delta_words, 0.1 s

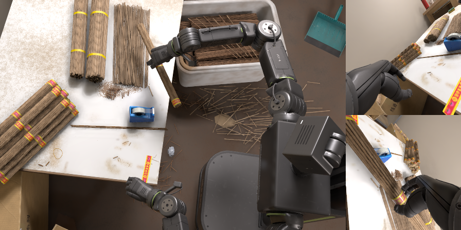R 69 1337 691, -11 96 26, -91 1 -42, 25, tips 13 20 104, 20 57 105, 5 57 105, -9 36 47, -18 35 43. L -6 1325 213, -27 94 19, 81 33 -48, 14, tips 13 -21 104, 12 -57 105, 5 -36 63, -8 -33 55, -18 -32 50. Camera 2024, 9 94 33, 100 -10 0

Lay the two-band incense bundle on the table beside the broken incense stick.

R left 27 near 55 ccw 10 close 15t501520494i499489497m500490497r500501499l500500500 L right 7 down 12 near 5 tipaway 3 cw 9 tipleft 6 open 1t500500500i500500500m501500500r500500501l500500500
